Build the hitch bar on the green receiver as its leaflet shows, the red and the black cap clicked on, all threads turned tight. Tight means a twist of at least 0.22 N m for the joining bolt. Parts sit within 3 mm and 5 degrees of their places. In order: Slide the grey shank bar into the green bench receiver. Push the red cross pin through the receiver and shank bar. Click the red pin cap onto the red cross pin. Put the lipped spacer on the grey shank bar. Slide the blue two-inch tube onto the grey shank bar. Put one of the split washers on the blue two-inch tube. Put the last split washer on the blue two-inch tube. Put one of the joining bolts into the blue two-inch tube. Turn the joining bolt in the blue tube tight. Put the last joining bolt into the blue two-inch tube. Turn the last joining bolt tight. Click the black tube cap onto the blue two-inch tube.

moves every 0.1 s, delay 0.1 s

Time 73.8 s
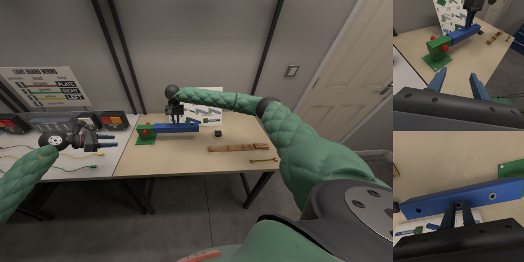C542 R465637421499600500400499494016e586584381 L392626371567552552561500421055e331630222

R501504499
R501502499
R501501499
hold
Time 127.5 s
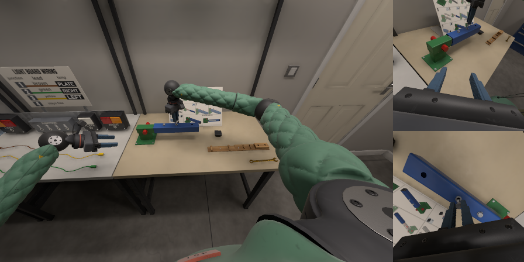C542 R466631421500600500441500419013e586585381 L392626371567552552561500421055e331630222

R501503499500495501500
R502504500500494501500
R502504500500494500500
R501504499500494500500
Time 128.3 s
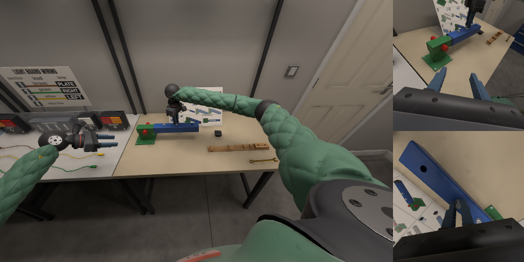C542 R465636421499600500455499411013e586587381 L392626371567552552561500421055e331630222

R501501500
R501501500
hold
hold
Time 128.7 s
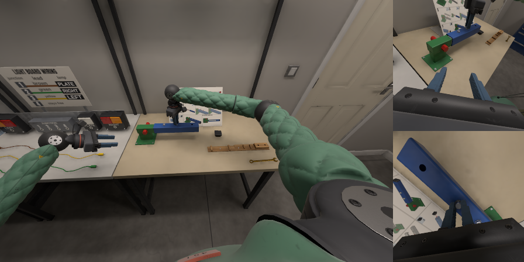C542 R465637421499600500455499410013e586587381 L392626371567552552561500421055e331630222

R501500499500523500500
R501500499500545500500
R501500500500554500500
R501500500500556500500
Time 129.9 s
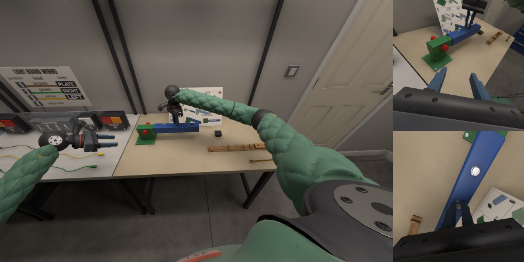C542 R465637421499600500451500587013e583599377 L393626371567552552561500421055e331630222

R502500499500558500500
R502500499500558500500
R502500499500558500500e489519495
R502500499499557500500
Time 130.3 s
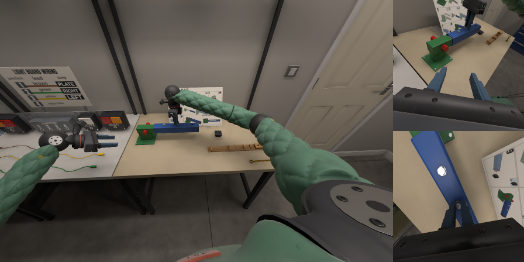C542 R465637421499600500534500594013e582605375 L393626371567552552561500421055e331630222

R502499499499558500500
R502499499500558500500
R502499499499558500500
R502499499499556500500e486520493
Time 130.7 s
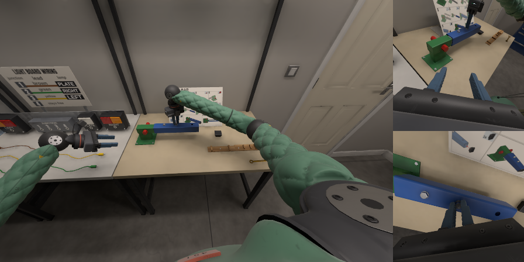C542 R465637421499600500593501535013e579612373 L393626371567552552561500421055e331630222

R502499499499557500500
R502499499499558500500
R502499498500558500500e482522491
R502499499500558500500
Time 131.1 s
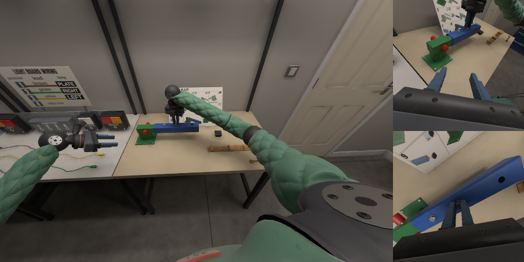C542 R465637421499600501588501453013e575621369 L393626371567552552561500421055e331630222

R501499499499559500500
R501499499499546500510
R501499499499524501500
hold
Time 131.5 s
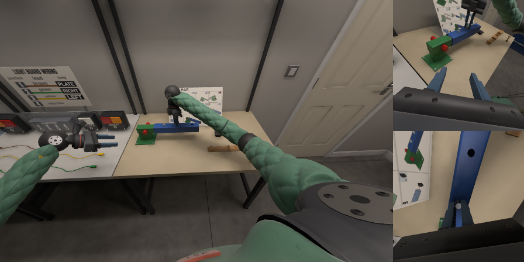C542 R466637421499600500543500410023e570628366 L393626371567552552561500421055e331630222

R501499499500500500500
R501499499
hold
hold
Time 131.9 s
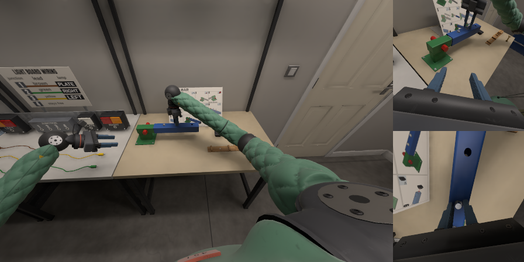C542 R465637421499600500543500409023e570628366 L393626371567552552561500421055e331630223

hold
R501498500500476500500e509478512
R501498500500453500500
R502497500501443500500
R501499498500442501500
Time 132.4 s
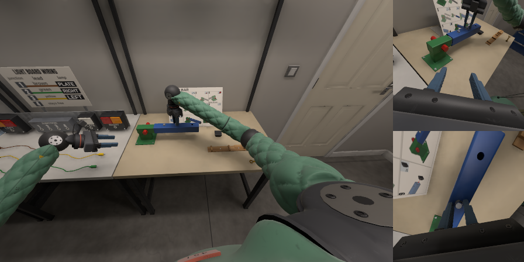C542 R465638421500600500577500436023e575619370 L393626371567552552561500421055e331630222

R502497499500442501500
R501498500500442501500
R501498500501442500500
R501498499501442500500
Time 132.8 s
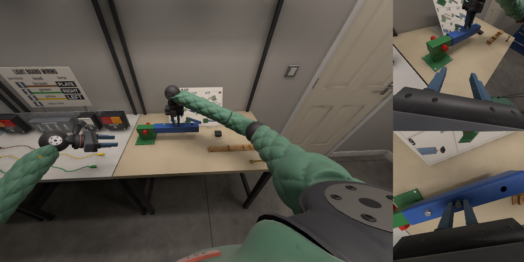C542 R465637421499600500599501517023e580610374 L392626371567552552561500421055e331630222

R501498499500443500500e500487506
R502499500500443500500
R501498500500442501500
R501498499500444501500
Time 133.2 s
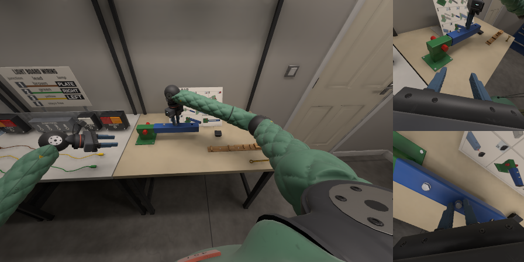C542 R465637421500600500551500586023e582603376 L393626371567552552561500421055e331630222

R501498499500444500500
R502499499501442500500
R501498499501443501500
R501499499500443500500
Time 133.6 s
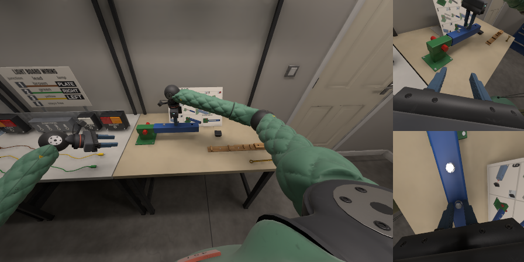C542 R465637421499600500470500595023e584597378 L393626371567552552561500421055e331630222

R501498500500445500500
R501498500500445500500e496493503
R501498499500446500500
R501499499500446500500
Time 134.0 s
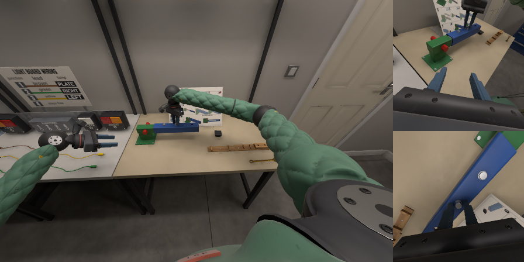C542 R465637421500600500410500543023e585592379 L392626371567552552561500421055e331630222

R502499499501445500500
R502498500501446501500
R501498499500445500500
R501499499500449500500
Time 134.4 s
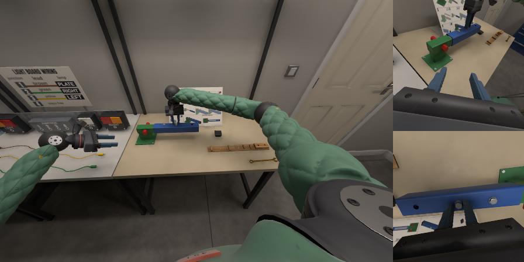C542 R465637421499600500407499463023e586587380 L393626371567552552561500421055e331630222

R501499499500454500500
R501498500500466500477
R501498499500484500500
hold
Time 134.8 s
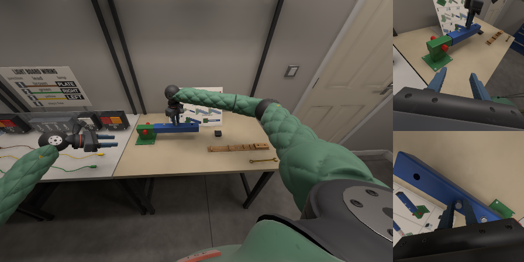C542 R465637421499600500443499418023e586585381 L392626371567552552561500421055e331630222

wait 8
R501498499
hold
hold
R501498499500523500500
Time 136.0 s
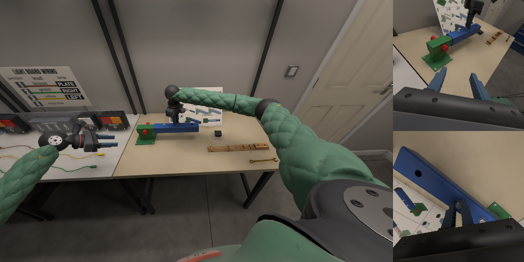C542 R465637421499600500443499418013e586585381 L393626371567553552561500421055e331630222

R501498499500545500500
R501498499500554500500
R501498499500555500500
R501498499500555500500e492515498
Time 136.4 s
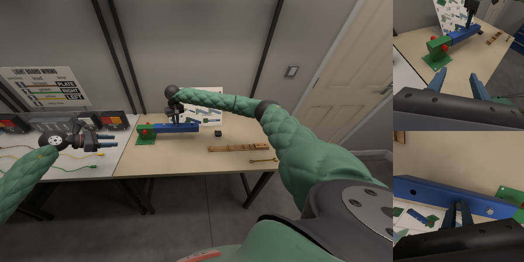C542 R465637421500600500405500467013e586588380 L393626371567553552561500421055e331630222

R501498499500554500500
R501498499500554500500
R501498499500556501500
R501498499500555501500
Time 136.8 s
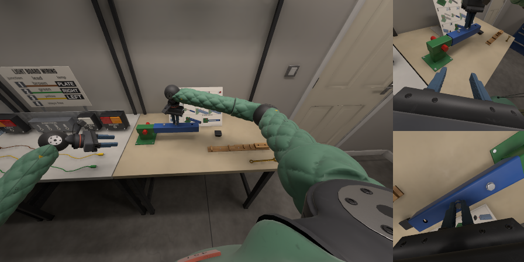C542 R465637421500600500411500546013e585593379 L393626370567553552561500421055e331630222

R501498499500554500500
R501498499499556500500
R501498499500556500500
R502498499500556500500e490517496
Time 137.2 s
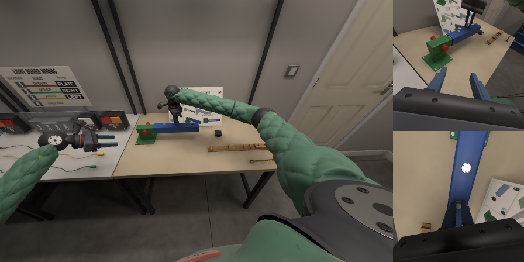C542 R465637421499600500473500596013e584598378 L393626370567552552561500421055e331630222

R502498499500558500500
R502498499499558500500
R502498498499558501500
R501498498500558500500
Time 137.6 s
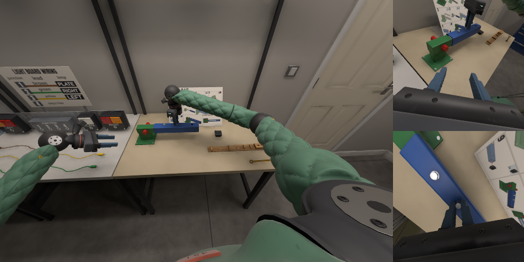C542 R465637421499600500555500584013e582605375 L393626370567552552561500421055e331630222

R501498498500557500500
R501498498499558500500
R501498498499558500500e486521493
R502498498499559500500
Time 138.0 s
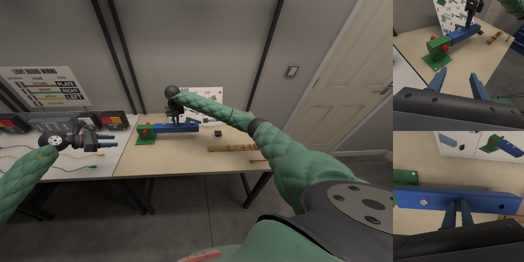C542 R465637421499600500599501514013e579612373 L393626370567553552561500421055e331630222

R501498498499557500500
R501498498499557501500
R501498498499557501500
R501498498499558500500e481523490
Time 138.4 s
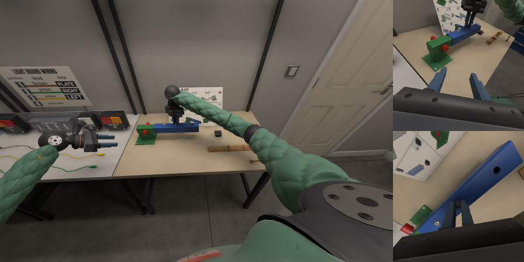C542 R465637421499600500575501434013e575620369 L393626370567552552561500421055e331630222

R501498498499548500510
R501498499500527500500
R501498499500508500500
hold
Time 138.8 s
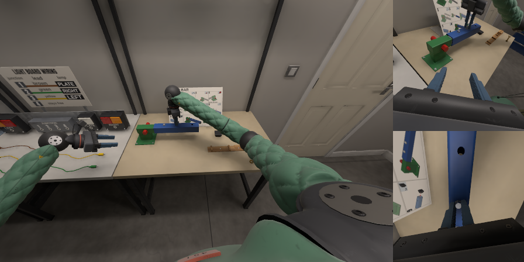C542 R465637421500600501529501404023e572625367 L393626371567552552561500421055e331630222

hold
hold
hold
hold
